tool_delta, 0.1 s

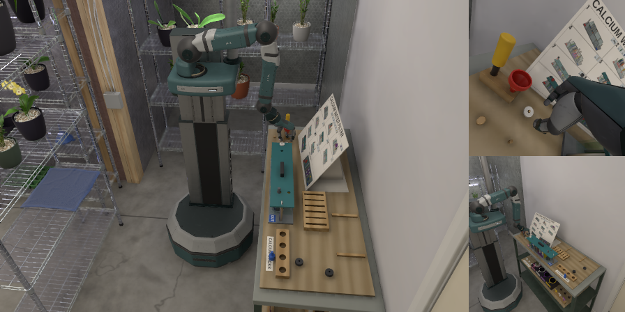R 231 1174 1566, 2 100 -1, 99 -2 -11, 21, tips 15 22 124, 15 72 125, 6 43 74. Base. Camera 1236, -2 63 77, 100 3 0

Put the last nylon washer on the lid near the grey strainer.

R502500502500500500501t500500500i499499500m500500500 B500500500
